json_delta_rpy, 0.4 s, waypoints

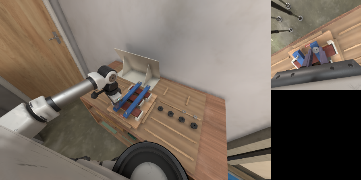R 506 240 134, 0 1 -100, 50 87 0, 22. Base. Camera 246 26 590, 66 22 -72, 32 -95 0

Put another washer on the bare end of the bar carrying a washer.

{"arm": {"position": {"x": -0.1, "y": 0.0, "z": -10.0}, "grip": 0.16}, "base": {"forward": 0.0, "left": 0.1, "turn_left": 0.0}}
